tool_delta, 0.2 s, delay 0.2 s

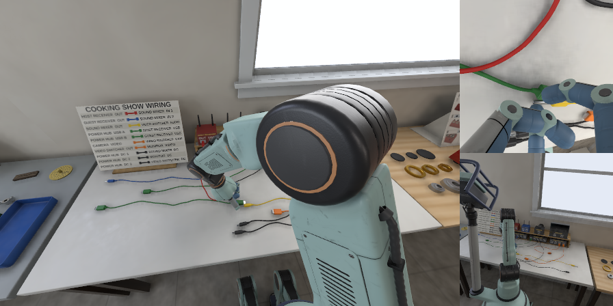R 18 580 302, 39 92 0, 92 -39 -3, 23, tips 0 28 102, 13 8 133, -13 8 133. Base. Head -8 45. Camera 596, 0 71 71, 100 0 0

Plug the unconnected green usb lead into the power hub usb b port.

R500492505500500501499t500499498i500500500m500500500 E500500
